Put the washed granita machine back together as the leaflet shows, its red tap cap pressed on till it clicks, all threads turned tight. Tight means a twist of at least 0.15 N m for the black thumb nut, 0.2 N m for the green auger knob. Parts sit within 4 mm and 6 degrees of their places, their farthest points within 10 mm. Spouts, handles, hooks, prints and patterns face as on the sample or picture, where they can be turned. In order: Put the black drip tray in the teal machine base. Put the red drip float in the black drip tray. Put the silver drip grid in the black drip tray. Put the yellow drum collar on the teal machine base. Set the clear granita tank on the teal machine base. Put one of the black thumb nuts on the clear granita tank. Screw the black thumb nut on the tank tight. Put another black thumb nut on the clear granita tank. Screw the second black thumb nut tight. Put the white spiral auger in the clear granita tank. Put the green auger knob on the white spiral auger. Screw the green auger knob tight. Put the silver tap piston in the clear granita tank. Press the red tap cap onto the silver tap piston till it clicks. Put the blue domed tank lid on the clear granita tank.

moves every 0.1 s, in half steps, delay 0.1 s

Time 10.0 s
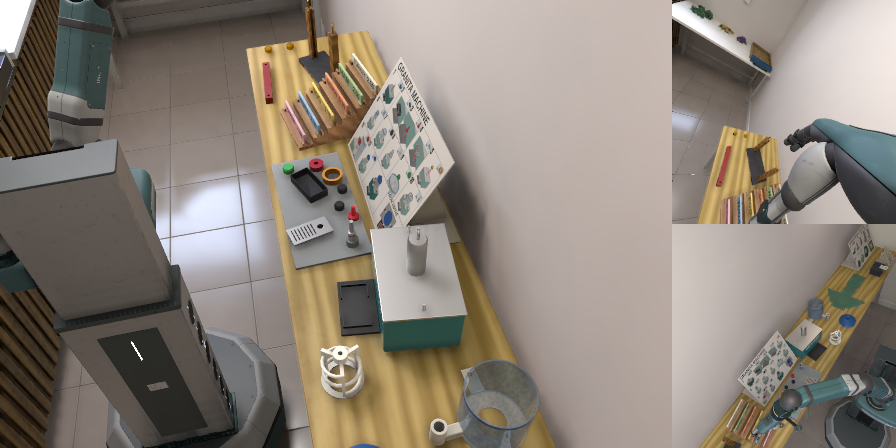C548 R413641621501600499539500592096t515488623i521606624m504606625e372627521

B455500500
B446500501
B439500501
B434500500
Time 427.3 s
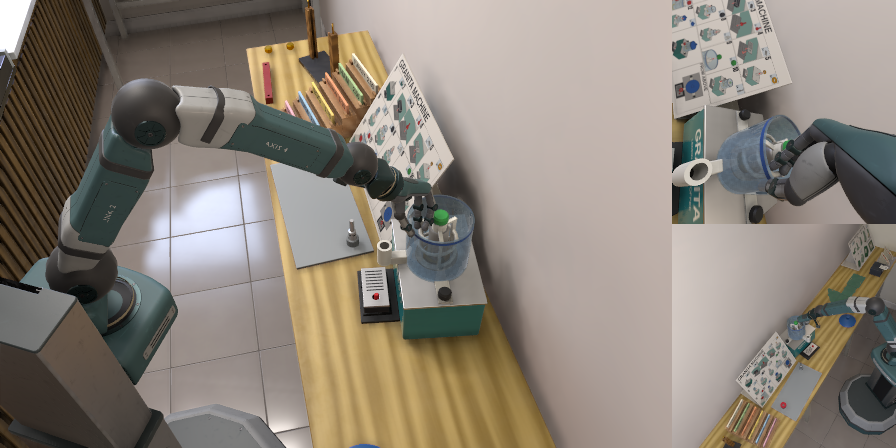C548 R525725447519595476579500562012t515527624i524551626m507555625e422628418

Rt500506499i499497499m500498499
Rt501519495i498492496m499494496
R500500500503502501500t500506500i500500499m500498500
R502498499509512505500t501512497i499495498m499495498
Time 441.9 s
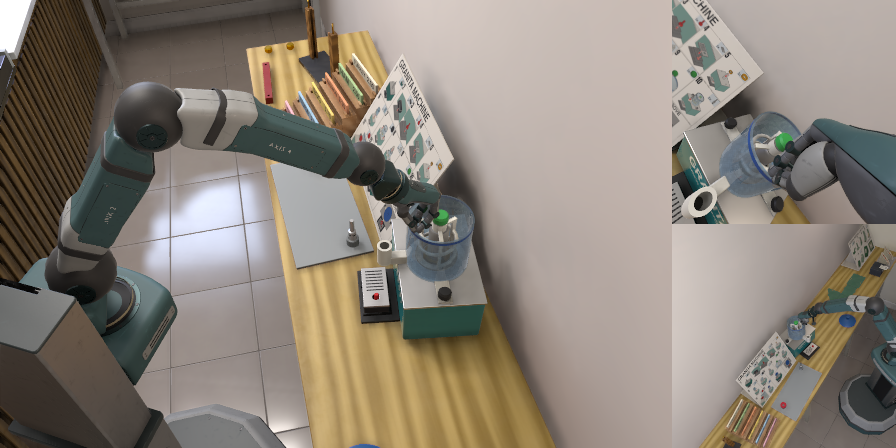C548 R524724446502600494594500533000t513539622i523542622m507547622e423629417

R502502504489482494500t502478502i501520502
R495504504478466490500t502479501i499514500m500513501
R495502504471456484500t501488500
R496502506471456484500t500509500i499494500m500496500
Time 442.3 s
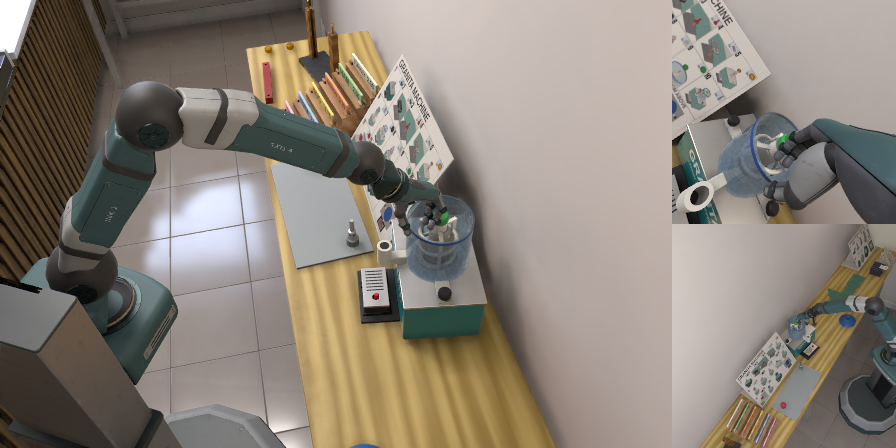C548 R525725447507599487590500544035t515520624i525569626m506569625e423629417

R498504505480472489500t499510501i500495500m500496501
R498504505t499508500i500494500
Rt500506500i500494500m500496501
R500502500500500500500t500506500m500495500
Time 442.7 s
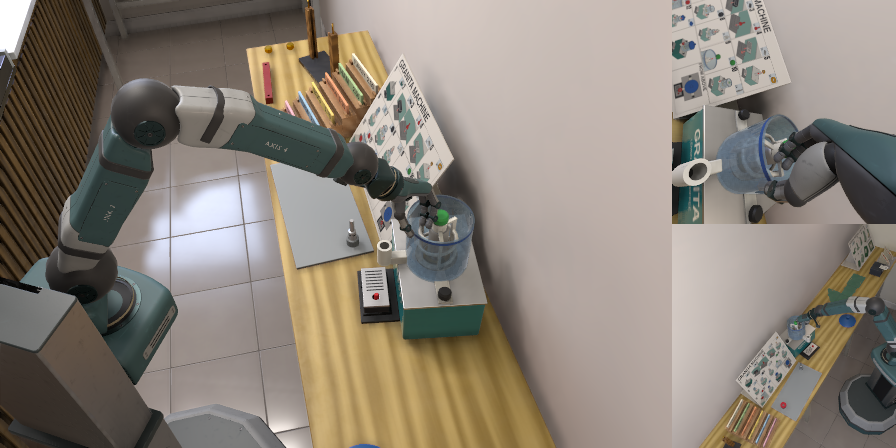C548 R525725447519595476579500561026t515525625i524566626m506565625e422628418

Rt500505500i500494500m500494500
R500500500t500505500i500494500m500494500
Rt500500499i500494500m500494500
Ri500494500m500494500
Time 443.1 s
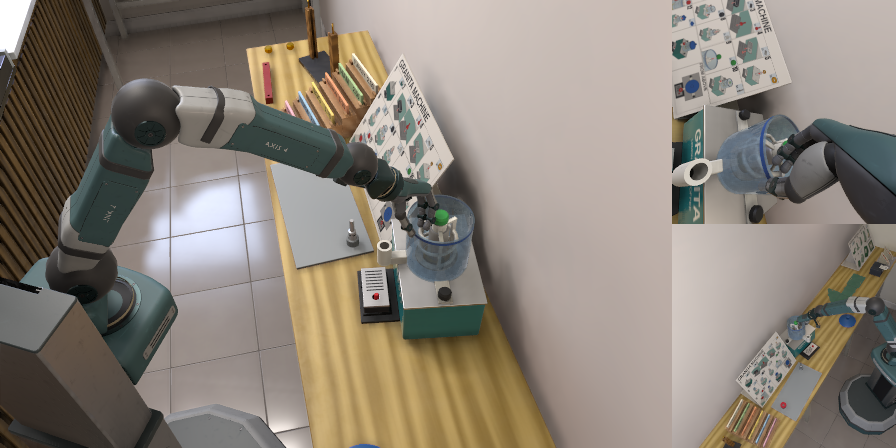C548 R525725447519595476579500561016t515529625i524560626m506559626e422628418

Ri500493499m500494499
Rt500502500i500497500m500499500
R502500499509512505500t501511498i499496498m500497498
R504498498515524511500t502524493i497492496m499492495
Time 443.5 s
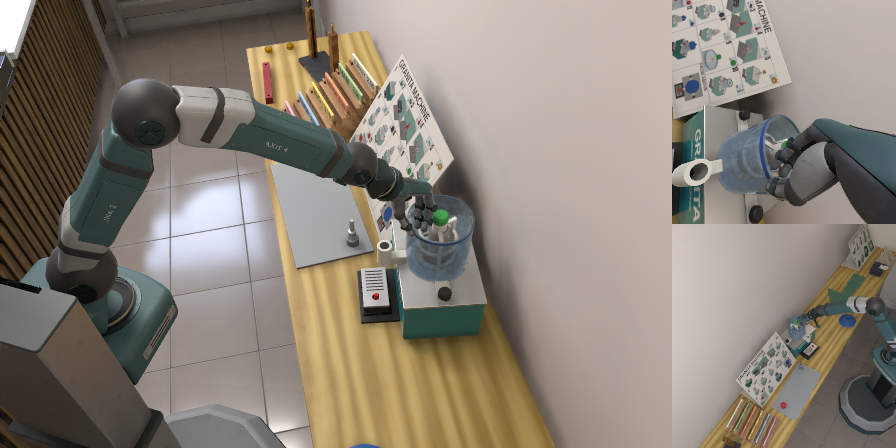C548 R525725447519595476579500561010t515528624i524552625m506553625e422628418

R504498498518528512500t504535485i496486492m499486491
R506498499520530511500t505535483i497487493m499487492
R509498501521530508500t505531486i498491496m500492496
R506504499518528507500t505524489m501495498
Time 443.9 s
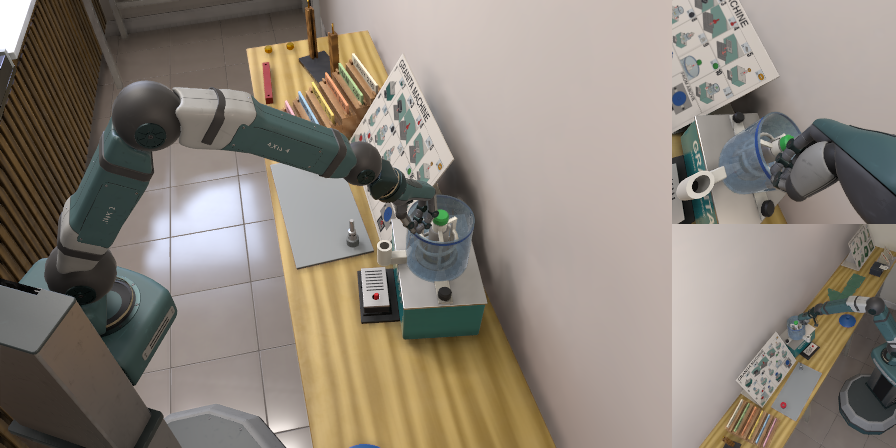C548 R524724446508599486589500546000t514540622i521545621m504544620e423629417

R504504500512518503500t506525488m500494497
R505504502t502501501i502506502m501507504
Rt504515495i500499499m501500500
Rt505528487i499492495m499494496
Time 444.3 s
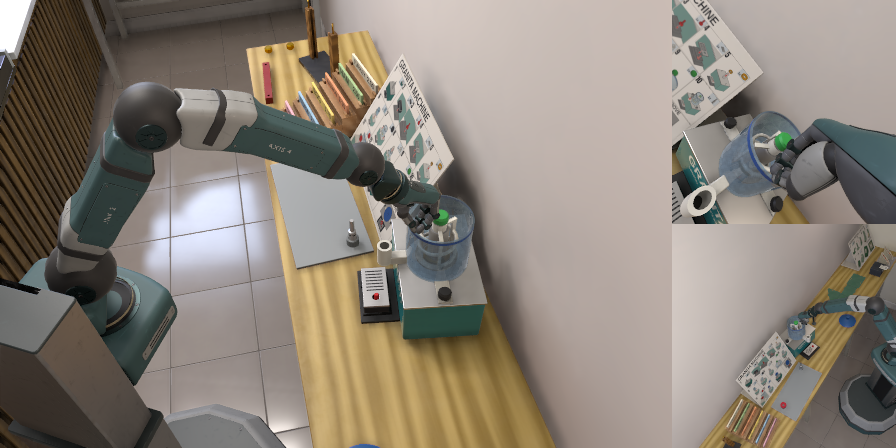C548 R525724446503600494594500534000t514539622i522546623m506545621e423629417

R502506504t506534482i497488493m499490493
R503506503500500500500i497490495m499490494
Rt506531483i496494497m499491495
Rt507529483m499492495
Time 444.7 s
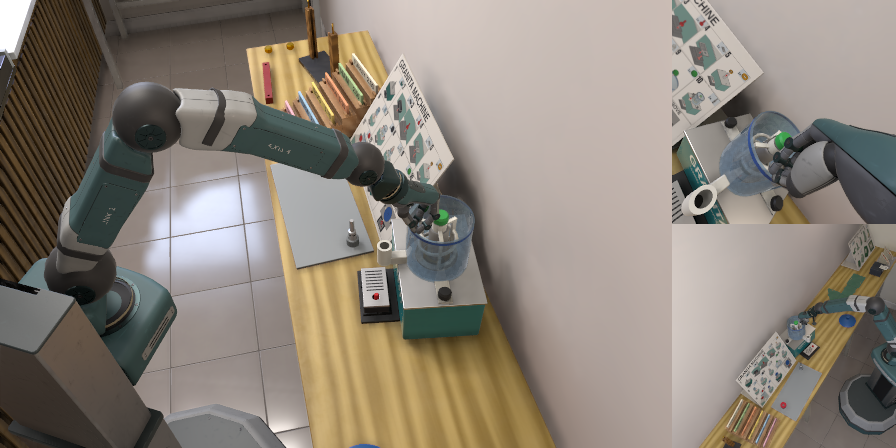C548 R524724446502600494594500534000t514542622i524544621m505546621e423629417

Rt506528484i497495497m499493495
R505504507t505517490i500502499m498500498
R505502507t503495499i503517503m498517504
Rt502478502i503526504m499526505
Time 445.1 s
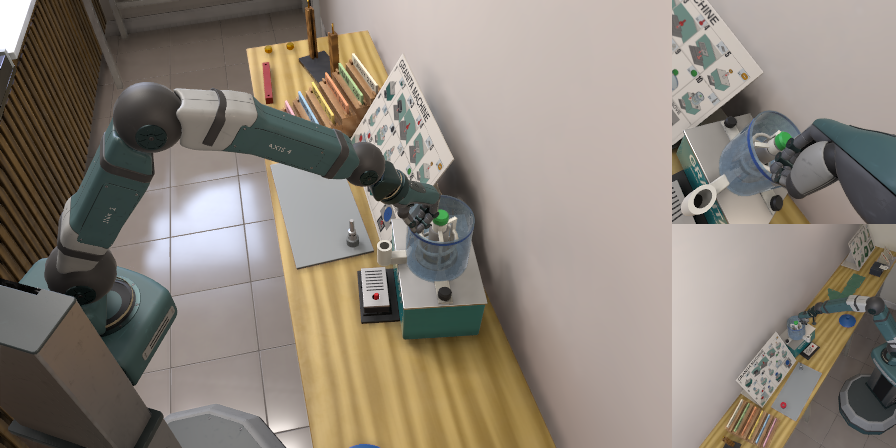C548 R524724446502600494594500534000t514541622i523547622m507547621e423629417

R505502507499498498500t502474502i503521503m499526505
R500502504489482494500t502476502i500515501m500517502
R496502502478466490500t500486501i499506500m500507501
R495500504471456484500t500498500m501503500
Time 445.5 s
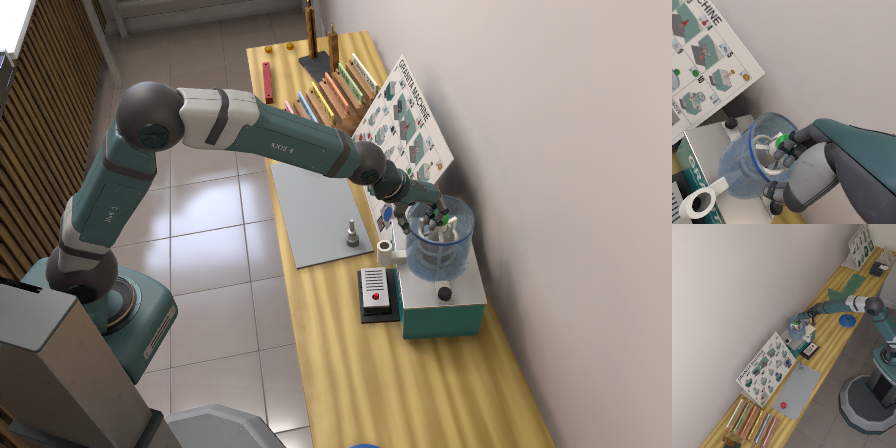C548 R525725447504600491592500538038t516519624i526571626m505572626e423629417

R495502509471458484500t499509500i499494500m501496500
R497504508480472489500t499508500m501496500
Ri500493499m501496500
R499506503t500503500i500493499m501496500
